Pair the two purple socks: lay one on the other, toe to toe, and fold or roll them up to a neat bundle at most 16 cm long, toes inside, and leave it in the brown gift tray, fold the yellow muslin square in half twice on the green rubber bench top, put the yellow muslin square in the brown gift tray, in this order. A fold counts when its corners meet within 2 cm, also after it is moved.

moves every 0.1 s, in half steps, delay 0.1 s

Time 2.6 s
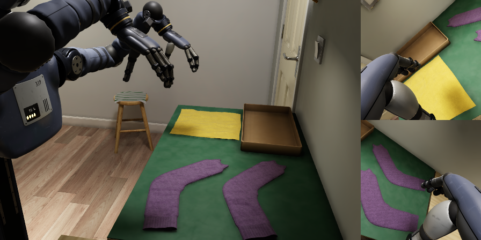C523 R480558456500600500596500474096t515488623i521606624m504606625r487607622l472604602e438523385 L500574553500600500404500526096t515512623i521394624m504394625r487393622l472396602e428574602

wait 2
R499504506504500502500
R498510511510500505500
R497514518516500506500e502506496
R496518527521502510500e502506496
R493522538529502515500e505512497
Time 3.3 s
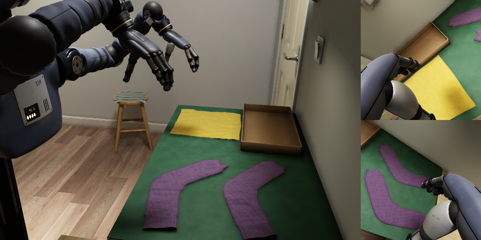C523 R479560460496600509596506474096t515488623i521606624m504606625r487607622l472604602e438524384 L500574553500600500404500526096t515512623i521394624m504394625r487393622l472396602e428574602

R490524547536504520500e507518493
R487522551543506523500e508522490
R484520557549510528500e508524490
R483514563554514532500e511528491
R484506567557518537500e510530489
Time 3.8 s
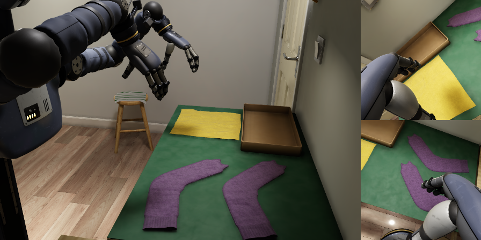C523 R475566475477586545590536476096t515488623i521606624m504606625r487607622l472604602e440529383 L500574553500600500404500526096t515512623i521394624m504394625r487393622l472396602e428574602

R485496569563522543500e510532489
R491484567567526550500e509538485
R499470562569532556500e510540486
R511460555570536562500e509540487
R526450545572540568500e509544487
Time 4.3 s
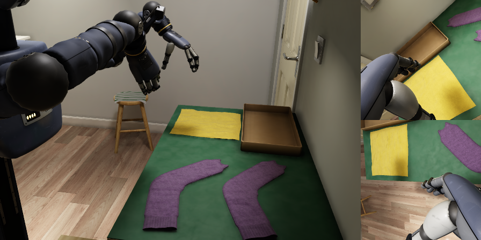C523 R473560495468530590558581493096t515488623i521606624m504606625r487607622l472604602e443538380 L500574553500600500404500526096t515512623i521394624m504394625r487393622l472396602e428574602

R545446530573544574500e508548486
R565448513575548580500e506548487
R586454493574552586500e504548488
R603468472573552589500e503552486
R618486454573554589500
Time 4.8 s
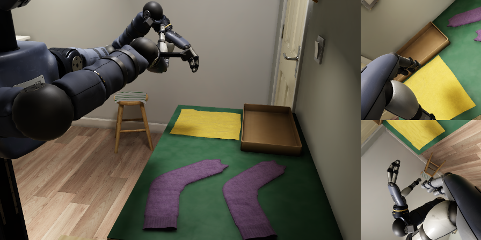C523 R491543499518457588498590544096t515488623i521606624m504606625r487607622l472604602e445550377 L500574553500600500404500526096t515512623i521394624m504394625r487393622l472396602e428574602

R626510434572556591500
R631530415572558591500
R631542400576560589500
R628546388578562585500
R621546378582562581500
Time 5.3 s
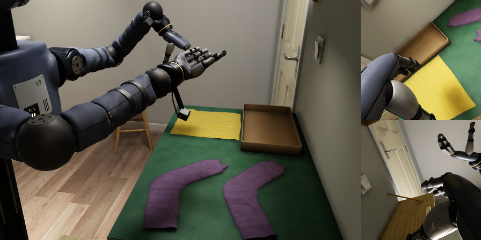C523 R529549476590464524485525595096t515488623i521606624m504606625r487607622l472604602e445562375 L500574553500600500404500526096t515512623i521394624m504394625r487393622l472396602e428574602

R610546371585564574500e505532511
R594548369587566570500e510522520
R573554373587566563500e511516521
R550566385585566560500e508520521
R528574399580564556500e510518522
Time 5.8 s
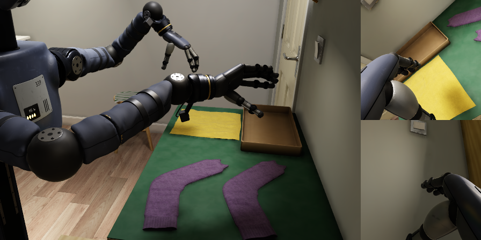C523 R554567439587536465548458577096t515488623i521606624m504606625r487607622l472604602e447570378 L500574553500600500404500526096t515512623i521394624m504394625r487393622l472396602e428574602

R510582418574560553500e508514521
R495580432566558548500e508512521
R484576449560554545500e505516518
R475572461552548541500e504514514
R470564472545544538500e503512512
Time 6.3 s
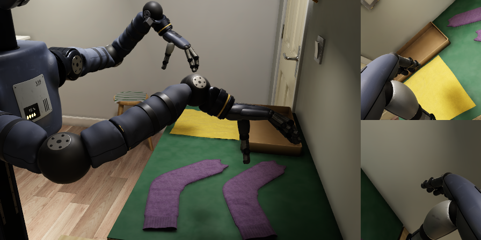C523 R552591420537589473593464508096t515488623i521606624m504606625r487607622l472604602e449574383 L500574553500600500404500526096t515512623i521394624m504394625r487393622l472396602e428574602

R468556483537538536500e504508514
R470546490531532530500e505502511
R474536493525528524500e504504510
R478528495517522520500
R483520499512514516500
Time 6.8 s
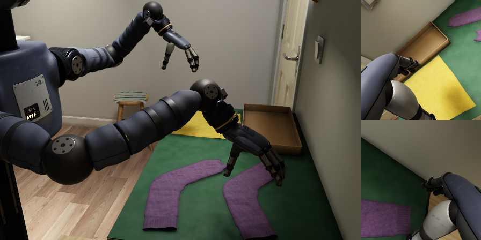C523 R543605417505600496595494471096t515488623i521606624m504606625r487607622l472604602e449577386 L500574553500600500404500526096t515512623i521394624m504394625r487393622l472396602e428574602

R488510500508510509500
R494504499
hold
hold
R508506495t500501501i500499501m500498500r500498500l500499501 L511544495500514500500t500499500i500501500m500502500r500502500l500501501
R519512488t500510501i500490501m500490500r500490500l500493504 L523590492500528500500t500490501i500510501m500510500r500510500l500507504
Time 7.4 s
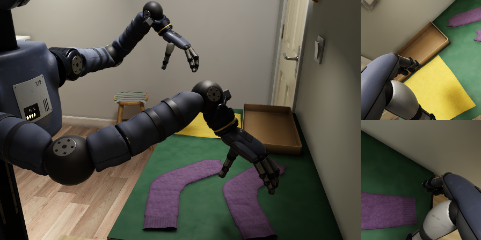C523 R541607417499600501594501465096t515488623i521606624m504606625r487607622l472604602e450578387 L500574553500600500404500526096t515512623i521394624m504394625r487393622l472396602e428574602

R522516486t500512501i500487501m500488500r500488500l500492504 L532610491500534500500t500488501i500513501m500512500r500512500l500508504
R523514488t500515501i500487500m500488500r500488500l501492504 L537606488500532500500t500486501i500513501m500512500r500512500l501508504
R519514488t500513500i500488500m500488500r500488500l501492503 L540592484500526500500t500487500i500512500m500512500r500512500l501508503
R514512489500500500500t500512500i500488500m500488500r500488500l500492503 L542574480499520498500t500488500i500511500m500512500r500512500l500508503
R511512491t500505500i500495500m500488500r500489500l500491502 L545550478t500490500i500510500m500512500r500511500l500509502e513460506
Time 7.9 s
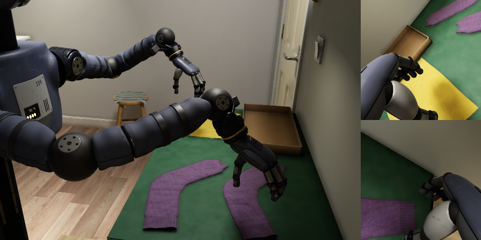C523 R546611414499600501594501465069t515505625i521588625m504590625r488590622l473594608e451577390 L508600550499600500414499551070t515495625i521412626m504410625r488410622l473406608e427586600

R508510495t500504500i500495500m500495500r500495500l500493501 L545532478t500492500i500503500m500502500r500506500l500508501e524448504
R507510496t500503500m500496500r500496500 L544522477t500499500i500502500m500502500l500502500e537490488
R506510494t500503500i500497500r500498500l500497500 L547520470t500495499i500505499m500503499r500502500l500503500e552540469
R507510496t500502500l500497500 L552520462t501484498i500511499m500507499
R507510496t500510499i500494499m500497499 L557520452500498500500t500496500i500503500m500501500r500501500
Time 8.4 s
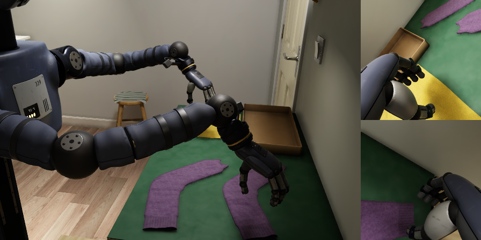C523 R548613412499600501594501465051t515513624i521579625m504579625r488579622l473583610e451578392 L520610544500600500417500555049t515485624i521422625m504420625r488420622l472416610e436584597

R506510494t500503500i500498500m500499500 L562520441t500505501i500496501m500499501
R506510494t500499500i500501500m500501500 L566518432502496499500
R507510496 L569518425502496499500i500497500
R505508497m500501500 L570516420500494500500
R505508497 L571514417500494500500
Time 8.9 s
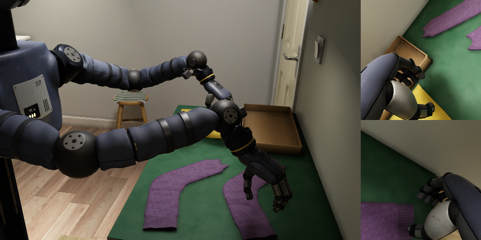C523 R550616411498600501594502465047t515516624i521578625m504578625r488579622l473581610e452578394 L537615528499600500415499553048t515484625i521422626m504421626r488421622l473418610e455596580

R503506498 L569510415500492500500
R503506498 L568508414499490498500
R502506496 L568508414501490497500
R501504497 L568508414502488499500
R502504499 L570506413500488500500
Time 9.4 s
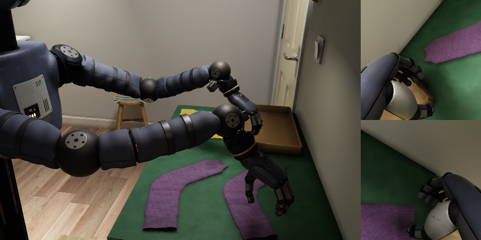C523 R551618410498600501594502465048t515515624i521578625m504579625r488579622l473581610e452578395 L556618505499600500412498547048t515484625i521422626m504421626r488421622l473418610e472597555

L568504414499486498500
R500502500 L568502414499486498500
R500502500 L562502423499486498500
L538502452
L512502485
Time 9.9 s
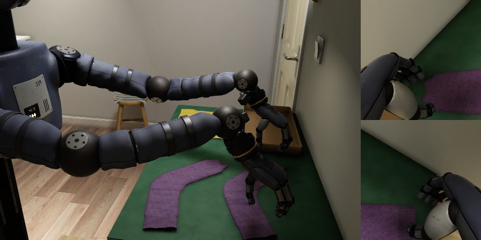C523 R552619410499600501594501465048t515515624i521578625m504579625r488579622l473581610e452579395 L574619481498600501407498537048t515484625i521422626m504421626r488421622l473418610e483586525

L502502503499498498500
hold
L499502503500498500500
hold
L500500500
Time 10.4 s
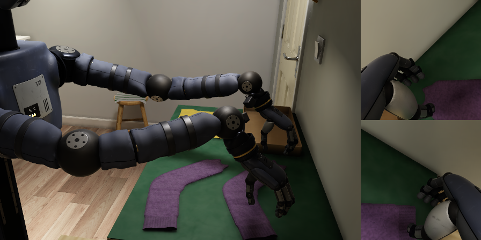C523 R552619410499600501594502465048t515515624i521578625m504579625r488579622l473581610e452579395 L576619479499600501406498535048t515484625i521422626m504421626r488421622l473418610e483584522

hold
hold
R502522496 L505522497
R506544494 L510544494500502500500
R507552496 L509550492
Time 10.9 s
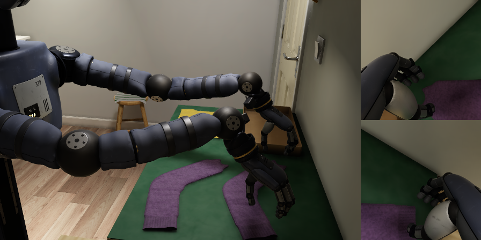C523 R552621410499600501594501465048t515515624i521578625m504579625r488579622l473581610e452579396 L577621479499600501406499534048t515484625i521422626m504421626r488421622l473418610e483584521

R505544497 L506542494
R501534497 L502534499
R500528500 L500528500
R498524501 L500524500
R500520500 L500520500
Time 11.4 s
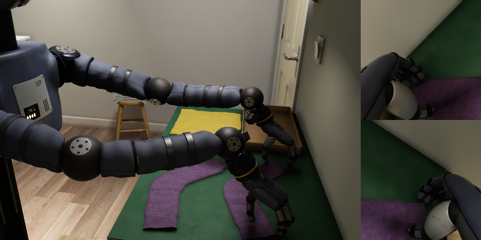C523 R553632409498600501594502465048t515515624i521578625m504579625r488579622l473581610e452583398 L578632478498600501406498535048t515484625i521422626m504421626r488421622l473418610e483586517

R500510500 L500512500
hold
hold
hold
R500506500 L500504500
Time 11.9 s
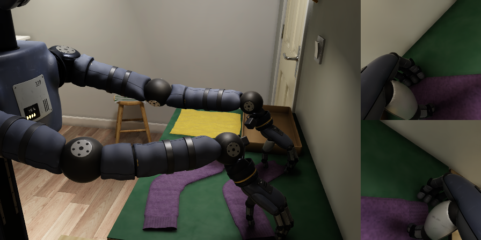C523 R553634409499600501594501465048t515515624i521578625m504579625r488579622l473581610e452584399 L578635478498600501406498535048t515484625i521422626m504421626r488421622l473418610e482586516

R500510500 L500508500
R500508500 L498508501
hold
L500508500
Lt500501500
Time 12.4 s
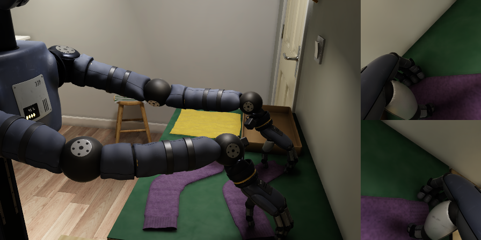C523 R553635409499600501594501465048t515516624i521578625m504579625r488579622l473581610e452585400 L578635478499600501406499535048t515484625i521422626m504421626r488421622l473418610e482587516

hold
R500510500499500503500m500499500 L500510500
R500512500500500504500e505488508 Lt500502500
L500512500
hold
Lm500501500
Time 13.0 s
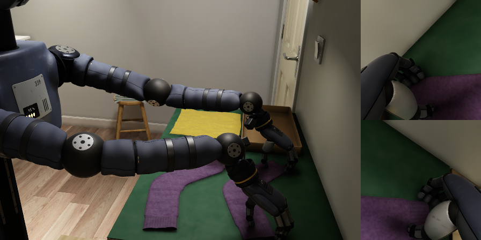C523 R553635409498600501594502465048t515515624i521578625m504579625r488579622l473581610e452583400 L578635478499600500406499535048t515484624i521422625m504421625r488421622l473418610e482586516

Rt500499501m500499501 Lt500502500
Rt500502500i500498500m500497500r500498500l500498500 Lt500501500r500503500l500502500
R497512499t500506499i500497500m500499500r500494500l500495500 L498512501t500494499i500504499m500502499r500506500l500507500
R496512500t501513498i500494500m500497500l500495500 L497512502t501487498i500507499m500504499
R494512502t501518497i500491499m500495499 L495512503t502482497i500509499m500505499
R494512502t501515497i500491499m500493499r500498500l500497500 Lt502483497i500507499m500504499r500503500l500502500
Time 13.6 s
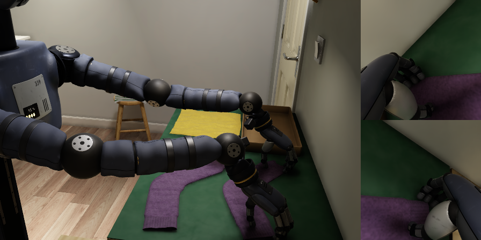C523 R553635409498600501594502465042t515521624i521577625m504579625r488574622l472576610e452583400 L577635478499600501406499535043t515482624i521425625m504423625r488426622l472424610e482587517

R494512502t500510498i500491499m500492499r500496500l500496500 L497512502t501488498i500507499m500505500r500504500l500504500
R494512502t500506499i500490499m500494500r500495500l500495500 L495512503t500493499i500508499m500505500r500505500l500504500
R491512501i500489499r500496500l500496500 L493512504i500509499m500505500r500504500l500504500
R492512503t500504499i500489498m500496499r500496500l500496500 L493512504t500496499i500509499r500504500l500504500
R492512503t500504499i500491498m500496499r500496500l500496500 L493512504t500496499i500508499m500504500r500504500l500504500
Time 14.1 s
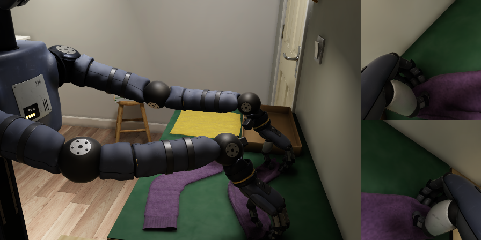C523 R552635410498600501594502465017t516537621i521570625m504569624r488568622l472570610e451584398 L577635478500600500406500535017t516463621i521432624m504431624r488432622l472429610e482589519

R492512503i500492499r500496500l500496500 L493512504t500496500r500504500l500504500
R491510501t500503500i500493499m500497500 L492514505t500497500i500507499m500503500r500503500
R492510503500500504500r500498500l500498500 L492514505t500497500m500503500r500503500l500503499
R492512503t500503500i499493499m500498501r500498500l500498500 L492514505t500497499i499508498m500503499r500503500l500503499
R492512503m500498500r500497500l500497500 L492514505t500497499m500503499r500503500l500503500
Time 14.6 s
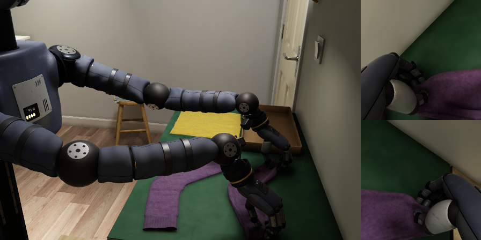C523 R551635410498600501594502465007t516542620i521563624m504564624r488563622l472565610e451585396 L576635479500600500406500535008t517458620i521436624m504436624r488437622l472435609e481591521

R492512503t500503499i500493499m500497500r500497500 L493514504i500507499
R492512503t500503499i500493498m500497499r500497500l500497500 L493514504m500502500r500502500
R492512503i500493498m500497500 L492514505t500498500l500501500
R492512503r500498500 L490514504t500497499i500506498m500502500r500502500l500502500
R492510503t500503500i500494499l501499500 L492514505i499507498m500502500
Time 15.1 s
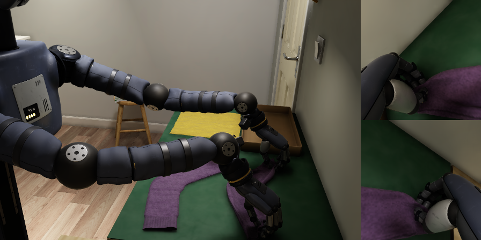C523 R549635411498600501594503465001t516545620i521560624m504561624r488559622l472561610e450586395 L575635479500600500406500535002t517456620i521439624m504439624r488440622l472438609e481593523

R492512503t500503499m500498499 L492514505m500502500r500502500l500502500
R492512503t500504499i499493498r500499500l500498500 L492514505
R492512503i499492498m500497500r500498500 Lt500497500i500507499
L495514503m500502500
Ri500491498 Lt500496499i500508498r500501500l501501500
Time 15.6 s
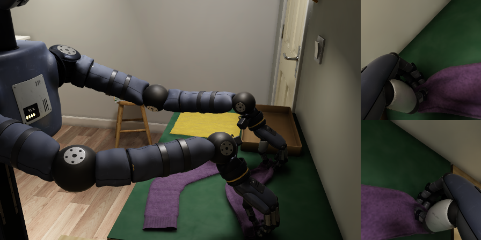C523 R548635411498600501594502465000t516545620i521561625m504560624r488557622l472559610e450586393 L573635480500600500406500535000t517455620i520440624m504440624r488442622l472441609e480594524

Rt501505498m500497499r500499500l500499500 L495516503t500495498i500509497m500503499r500502500l501502500
R496514500i500491497l500498500 Lr500502500
Ri500491497r500499500
hold
R497510502 L497514502
R497498502i499491497 L497500502
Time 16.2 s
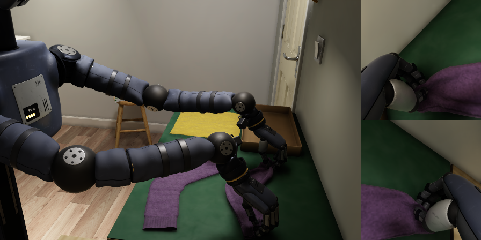C523 R548635411498600501594502465000t516545621i521560625m504558624r488555622l472557610e450586393 L573635480500600500406500535000t517455620i521440625m504442624r488445622l473443609e480594524

R497482502 L497484502
R498466501t500506498 L498470501r500501500l500501500
R497462499 L497462499i499508498m500502500
R497478499 L498476501
R500492500i500491498m500497499r500499500 L500492500t500494498
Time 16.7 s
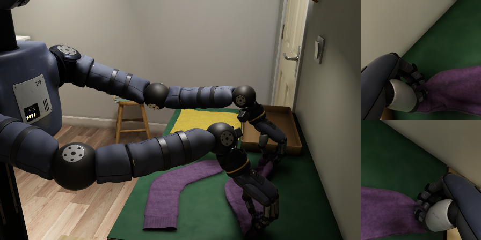C523 R547629411496600501594504465000t516545621i521559625m504558624r488555622l472557610e450584392 L573629480499600501406499535000t516456621i521442625m504443624r488445622l473444609e481593525

Li500508497m500502499r500501500l500501500
Rt501507497l500499500 Lt501493497
Rt501508497i499491497r500499500 Li500509497
Rm501497499
hold
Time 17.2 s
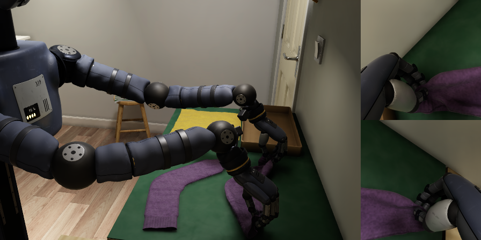C523 R548629411496600501594504465000t516544621i521558625m504557624r488554622l472556610e450584392 L573629480499600501406498535000t516456621i522442625m504444624r488446622l473445609e481592525

Lt500492498
Rl501499500 Li499508497
R496496500 L497494502
R475472506501502497500 L477470505499502498500i499509497m500503500r500501500l500501500
R453446511500504496500 L457446511499504498500t501492497
R437436516500504496500 L443436515499504498500i499510497
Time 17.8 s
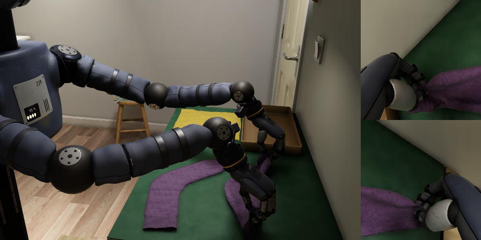C523 R544625412497600501593503464000t516544621i521558625m505557624r488553622l473555610e449584389 L570625481499600500407499536000t516455622i521442625m504444624r488447622l473445609e480593528

R429438519498504497500 L437438516499504498500t501491497m501503499r500501500l500501500
R427448520499504498500e481492455 L434446516500504500500i499511497
R426456521500504500500 L433456517501504502500r500501500l500501500
R420464523501504502500 L428462517499504503500t501490496i499511496m500504498r500501500l500501500
R412466525501506502500 L422466519498504501500i499511496r500502500l500501500
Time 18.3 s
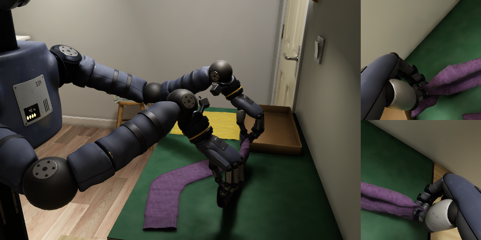C523 R525611417501600500592499461000t516544621i521558625m505557624r488553622l473555610e443583376 L553611485500600500408500540000t516456622i521443626m504445625r488448622l473446609e477597541

R405470525 L416470520498506501500l500501500e479506553
R400474528499504503500 L412472523501506502500e478504552
R398478529501506502500e489488479 L410476522501506502500
R400482528501506502500e491466475 L410482522
R400488528e494448475 L410488522499504503500
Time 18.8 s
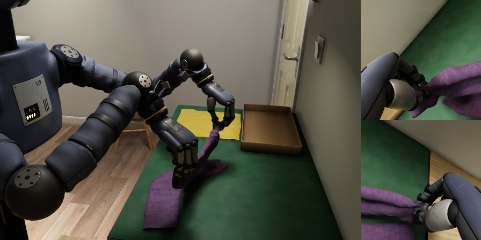C523 R500603424501600501590499456000t516544621i521558625m505557624r488553622l473555610e439584369 L530604491501600500410501544000t516456622i521443626m504445625r488450622l472448609e471600555

R400494528499504503500e496438474 L411492521499506503500
R398496527e499434487 L411496524
R397496528500504504500e502430496 L409498525502504503500
R398498529502506506500e504428502 L411498524503504505500e472482553
R406500527503504508500e505430508 L417498519502504506500e477476550
